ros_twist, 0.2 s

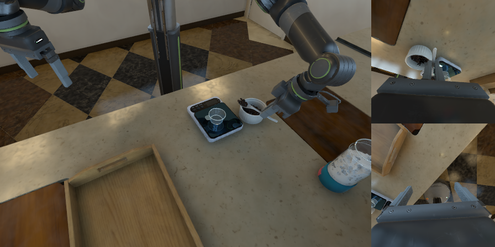R 598 14 233, 0 0 -100, 0 -100 0, 110. L 394 584 83, -10 -42 -90, 98 -21 -1, 7. Camera 856 505 528, -59 -25 -77, -35 94 -3

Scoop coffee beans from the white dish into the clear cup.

right_twist: {linear: {x: 0.002, y: -0.001, z: -0.001}, angular: {x: 0.00, y: 0.00, z: 0.00}}
right_gripper: {position: 0.110}
left_twist: {linear: {x: 0.108, y: -0.123, z: 0.031}, angular: {x: 0.19, y: -0.05, z: -0.16}}
left_gripper: {position: 0.000}
